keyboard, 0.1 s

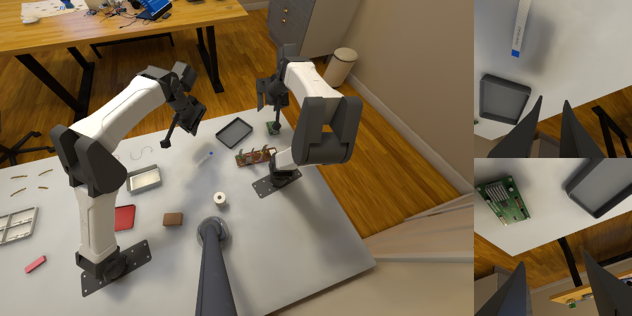R 122 508 526, -21 84 50, -97 -13 -18, 68. L -175 521 418, 16 95 28, -85 -1 53, 26. Camera 629, 0 86 51, 100 0 0

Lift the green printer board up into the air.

R> d16 f12 s1 i2 q1 l2 L> d16 f13 s9 e2
